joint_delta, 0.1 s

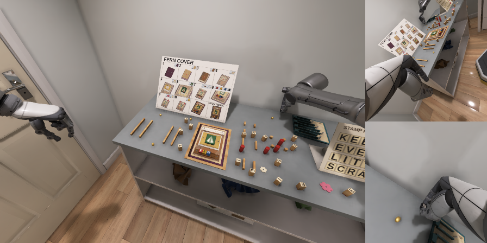R joints 66 65 -77 63 68 -46 47, 794 -575 44, -1 0 -100, 93 -38 0, 4, tips 16 36 134, 17 63 135, 7 49 67, -11 46 60. L joints 88 106 -92 120 127 -47 -43, 501 420 153, 0 0 -100, -50 87 0, 11, tips 15 -31 134, 17 -69 136, 7 -47 80, -11 -44 71. Torso joints 651. Base. Head -1 41. Camera 140 -1 537, 75 -1 -66, -1 -100 0

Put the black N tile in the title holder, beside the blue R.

R498547510603479490522496t501510497i502490497m500500500r500500500 L500501500501500500500501t499500500i500500500m499500500r500500500 B500500500
